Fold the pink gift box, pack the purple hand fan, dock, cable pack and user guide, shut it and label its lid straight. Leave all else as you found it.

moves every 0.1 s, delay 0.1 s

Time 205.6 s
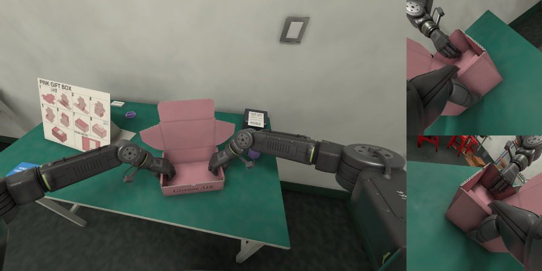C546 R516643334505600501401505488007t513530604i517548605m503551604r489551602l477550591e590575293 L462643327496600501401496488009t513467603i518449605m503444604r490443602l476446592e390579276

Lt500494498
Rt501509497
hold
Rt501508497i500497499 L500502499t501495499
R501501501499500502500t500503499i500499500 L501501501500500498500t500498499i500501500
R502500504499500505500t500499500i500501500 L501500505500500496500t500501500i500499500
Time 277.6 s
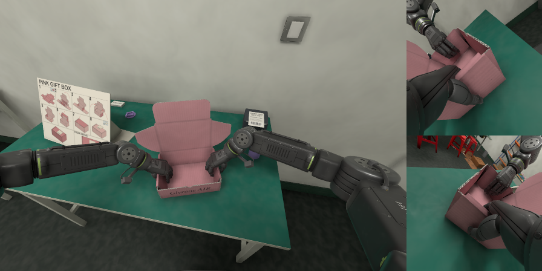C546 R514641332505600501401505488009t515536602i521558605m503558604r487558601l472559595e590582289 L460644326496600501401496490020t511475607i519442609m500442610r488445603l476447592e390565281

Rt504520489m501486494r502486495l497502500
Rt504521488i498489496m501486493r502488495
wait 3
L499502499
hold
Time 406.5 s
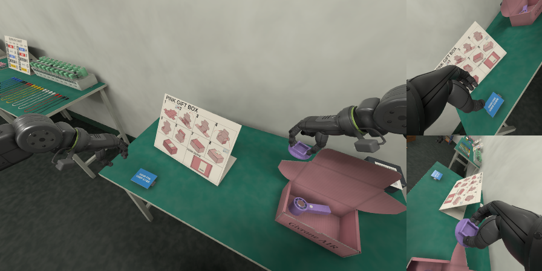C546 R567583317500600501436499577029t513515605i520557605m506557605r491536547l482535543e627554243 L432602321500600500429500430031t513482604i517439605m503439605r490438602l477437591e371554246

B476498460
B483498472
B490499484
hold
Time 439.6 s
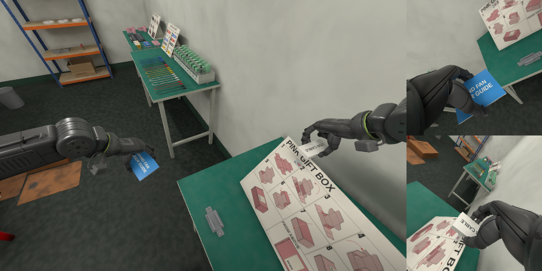C546 R577584317500600500463500593034t512515604i521562605m505562605r492536547l482535543e629551235 L450607321500600500423501436060t513497605i519419606m505430605r492464547l482465543e375553258

B495499496
B486499488
L500499497 B476498478
B466497470
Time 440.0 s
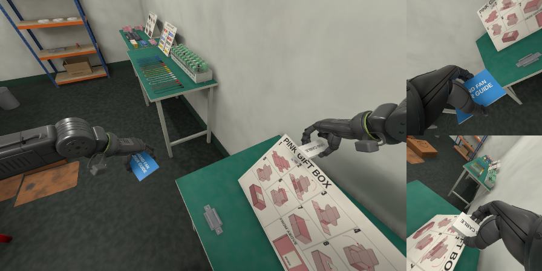C546 R577584316500600500463501593034t512515604i521562605m505562605r492536547l482535543e629550232 L450607320501600500423500436060t513497605i519419606m505430605r492464547l482465543e375553256

B457496463
B449496456
B443496450
B438496445
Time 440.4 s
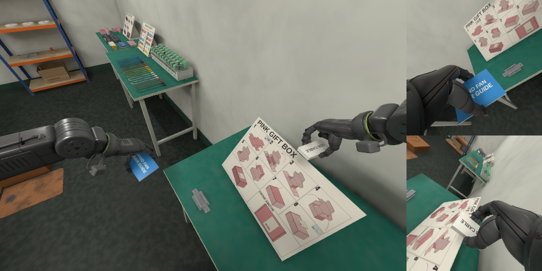C546 R577584317500600500463500593034t512515604i521562605m505562605r492536547l482535543e628551234 L450607320500600500423501436060t513497605i519419606m505430605r492464547l482465543e374553258

B434496442
L499499499500500500500 B431497440
L499499498 B430497439
B431496440
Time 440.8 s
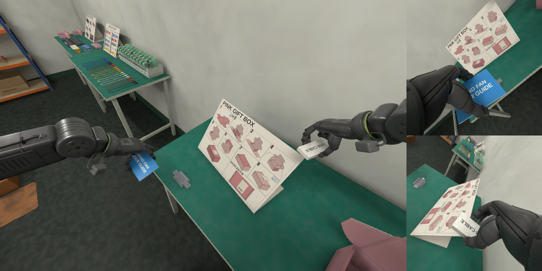C546 R577584317500600500463500593034t512515604i521562605m505562605r492536547l482535543e628551234 L450607320500600500423500436060t513497605i519419606m505430605r492464547l482465543e374553258

B434496442
B438496445
B443496450
B450496456
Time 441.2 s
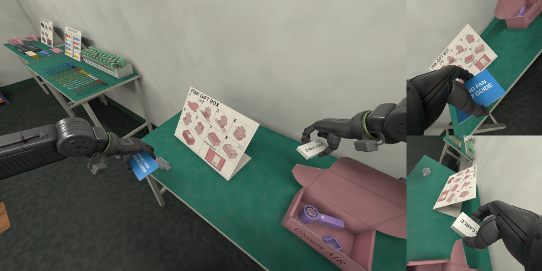C546 R577584318500600500463500593034t512515604i521562605m505562605r492536547l482535543e628551236 L450607321500600500423500436060t513497605i519419606m505430605r492464547l482465543e375553259

B458497463
Rt503520496i498490498m500491498 B466497471
B476498479
B486499488
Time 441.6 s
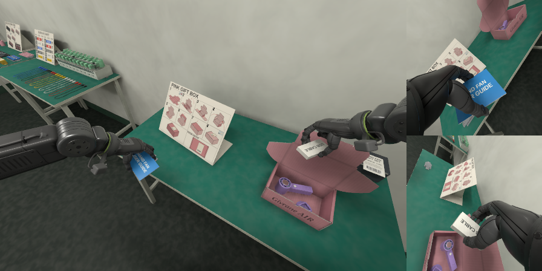C546 R577584318500600501463500593034t513515604i520562605m505562605r492536547l482535543e628551236 L450606321500600501423501436060t513497605i519419606m505430605r492464547l482465543e375553260

B495499493
B499498489
B500495477
B500492464
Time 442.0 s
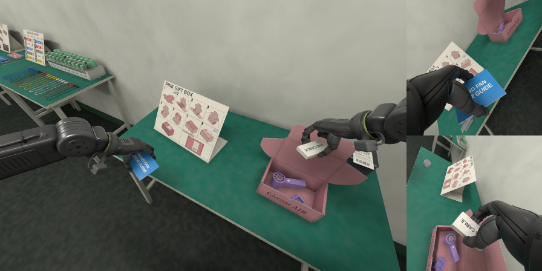C546 R577584317501600500463500593034t513515605i520562605m505562605r492536547l482535543e630551234 L450607321501600500423501436060t513497605i519419606m505430605r492464547l482465543e376553258

B499490451
L503498497 B498488440
Rt501520495m500491497 B498486432
B498485427
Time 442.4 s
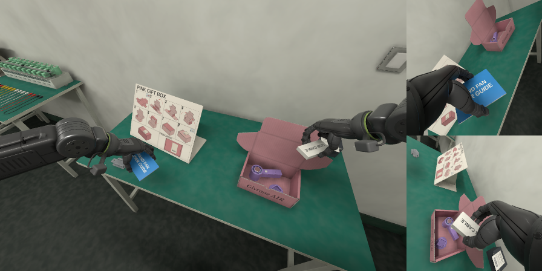C546 R577584317500600500463500593034t513515605i520562605m505562605r492536547l482535543e629551235 L450607321500600500423501436060t513497605i519419606m505430605r492464547l482465543e375553259

B497485425
Lt500485500i501506501m500505500 B497485425
B498485427
B498486432
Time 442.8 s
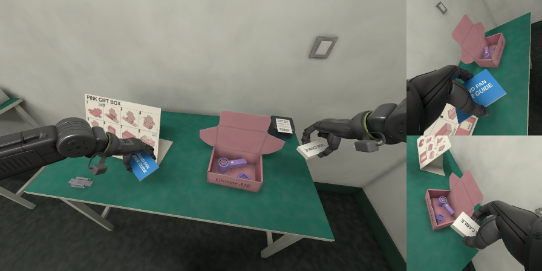C546 R577584317500600500463500593034t513515604i520562605m505562605r492536547l482535543e628551234 L450607321500600500423500436060t513497605i520419606m505430605r492464547l482465543e375553258

B498488440
B499490451
B499493463
B499496476
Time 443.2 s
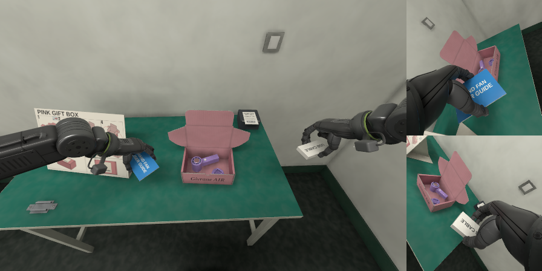C546 R577585317500600500463500593034t513515604i520562605m505562605r492536547l482535543e628551235 L450607321500600500423500436060t512497605i521419606m505430605r492464547l482465543e374553259

hold
hold
hold
Rt500520495
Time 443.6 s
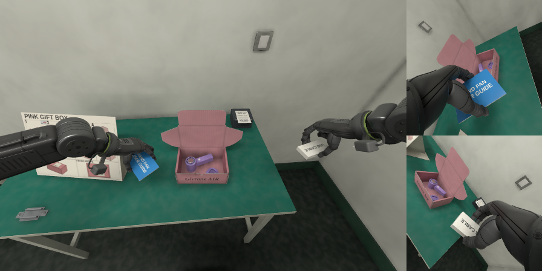C546 R577584317500600500463500593034t513515604i520562605m505562605r492536547l482535543e629551235 L450607321500600500423500436060t512497605i521419606m505430605r492464547l482465543e375553259

Lt502486500i499507501
hold
hold
hold
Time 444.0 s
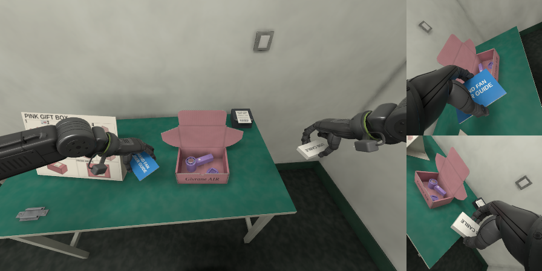C546 R577584317500600500463500593034t512515604i520562605m505562605r492536547l482535543e628551235 L450607321500600500423500436060t513497605i520420606m505430605r492464547l482465543e375553259

R481514508500501500500
R462529516
R448540523500502500500
R444541525
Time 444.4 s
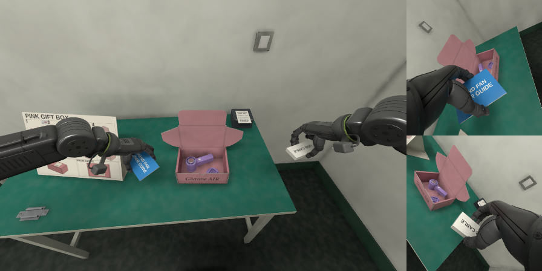C546 R567593322500600499464501593034t512515604i520562605m505562605r492536547l482535543e627558246 L450607321500600500423500436060t514497605i520420606m505430605r492464547l482465543e375553259

R443541525501502500500
R443540524501502500500
R444540523501502500500
R444540524501502500500e460536546
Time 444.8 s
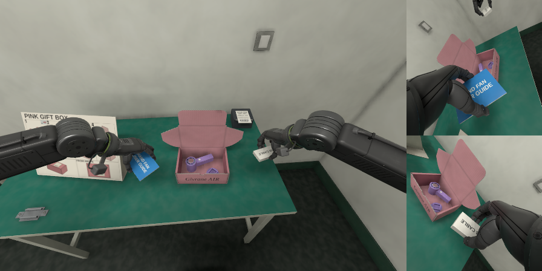C546 R548607331500600499466501594034t512515604i520562605m505562605r492536547l482535543e617573265 L450607320500600500423500436060t514497605i520420606m505430605r492464547l482465543e375553258

R444541524501502500500
R444542525501502500500
R444542524501502500500t503520496m499490497
R445543523502502501500
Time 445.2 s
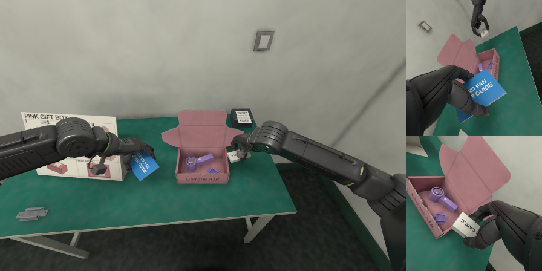C546 R528622340501600499469502595034t512515604i520562605m505562605r492536547l482535543e600585279 L450607320500600500423500436060t514497605i520420606m505430605r492464547l482465543e375553258

R447545522
R453545520
R468532513501500500500
hold
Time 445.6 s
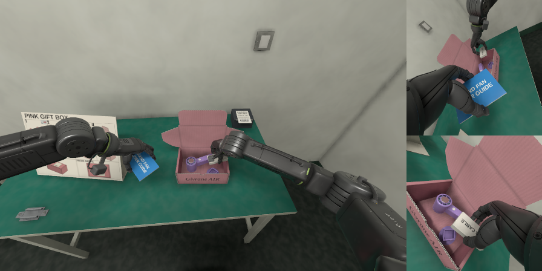C546 R512637348500600499470501595034t513515605i520562605m504562605r492536547l482535543e584594286 L450607320500600500423500436060t514497605i520420606m505430605r492464547l482465543e375553258

R497504501
R501500499
Lt500486500m500505500
hold
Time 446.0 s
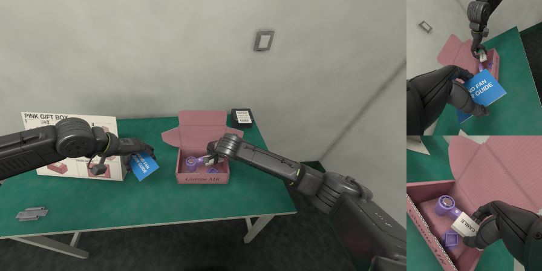C546 R511638348500600500470500595034t513515605i520562605m504562605r492536547l482535543e583594286 L450607320500600500423500436060t514497605i520420606m505430605r492464547l482465543e375553258

hold
Lt500483500i499508501m500508500
R502499499
R503499499
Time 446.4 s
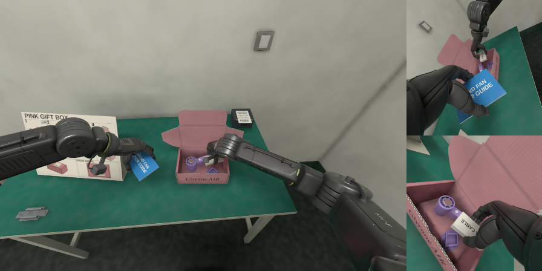C546 R511638348500600500470500595034t513515605i520562605m504562605r492536547l482535543e583594286 L450607320500600500423500436059t513497605i520420606m505430606r492464547l482465543e375553258

Rt501520495i500490498
hold
hold
R500513499e498502500
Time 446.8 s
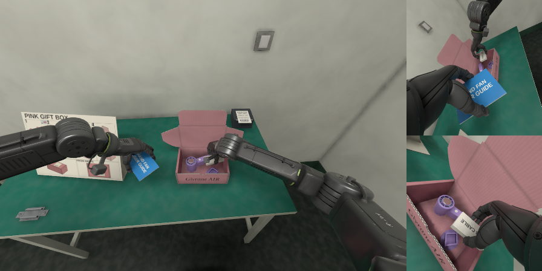C546 R511638348500600500470500595034t512515604i521562605m504562605r492536547l482535543e583594286 L450607320500600500423500436059t513498605i520420606m505431606r492464547l482465543e375553258

R500526499
R500536499
R501538499
R501539498
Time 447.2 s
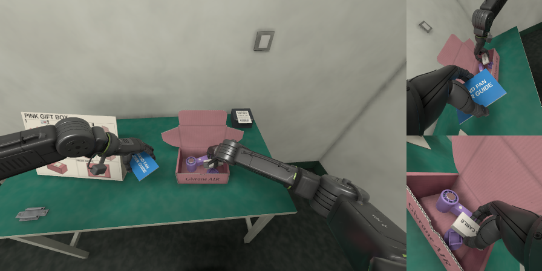C546 R511649348500600500470501595034t512515604i521562605m504562605r492536547l482535543e581597284 L450607320500600500423501436059t513498605i520420606m505431606r492464547l482465543e375553258

R501537498
R501531498
R501522499
R500512499
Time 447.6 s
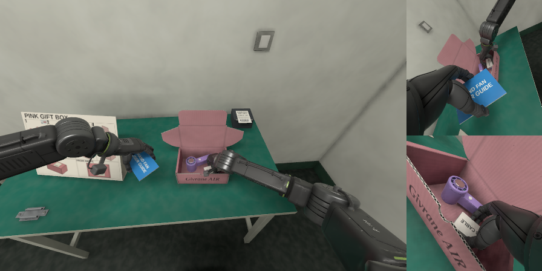C546 R511661348500600500470500595034t512515604i521562605m504562605r492536547l482535543e578602282 L450607320500600500423501436059t513498605i520420606m505431606r492464547l482465543e375553258

hold
hold
hold
Rt500510498i499495499m500495498
Rt500499500i500499500m500499500
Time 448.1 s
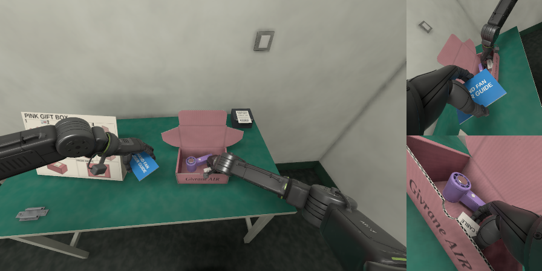C546 R511662348500600500470500595035t512515604i521562605m504562605r492536547l482535543e578602282 L450607320500600500423501436059t513498605i520420606m505431606r492464547l482465543e375553258

R501500499i500501500m500501500
Rt500499500i500502500m500502500
Rt500499500i500503500m500503500
Rt500498500i500503500m500503500
Rt500496500i500504500m500505500r500498502l500500501
